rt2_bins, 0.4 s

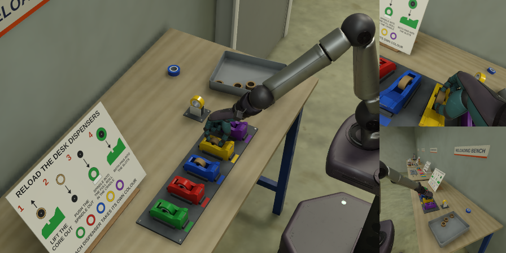R 494 316 55, 2 31 -95, 100 -1 2, 17, tips 15 24 124, 15 69 125, 7 44 68, -9 40 60, -21 39 55. Base. Camera -68 1479 1440, 34 -61 -72, -87 -49 0

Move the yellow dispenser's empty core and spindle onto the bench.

0 128 127 138 128 128 128 249 128 128 128 128 128 128 128 128 126 127 129 127 127 129 126 128 128 128
